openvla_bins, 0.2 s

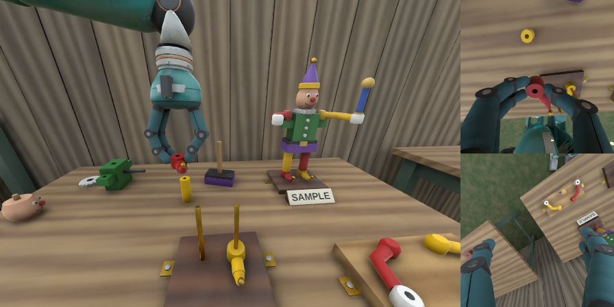R 480 -201 64, 0 93 38, -91 -16 39, 126, tips 0 -75 146, 12 74 147, -12 74 147. L -99 2 301, -2 97 23, 99 4 -9, 21, tips 0 18 146, 12 -19 146, -12 -22 146. Base. Head 25 22. Camera 1060, 0 -93 -38

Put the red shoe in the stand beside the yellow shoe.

128 128 128 128 128 128 255 128 128 128 128 128 128 128 128 128 144 133 96 127 160 141 12 128 128 128 128 128 128 128 128 128 128 128 128 128 128
